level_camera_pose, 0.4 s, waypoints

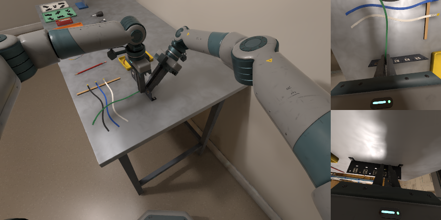R -76 532 549, -61 69 -39, 54 0 -84, 16. L -105 522 531, 0 100 0, -54 0 84, 6. Camera 555, 0 79 62, 100 0 0
R481633387439569461554500416016 L474631383500600500446500584006

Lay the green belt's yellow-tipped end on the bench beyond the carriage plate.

R481633387439570461554500416012 L474631383500600500445500584006
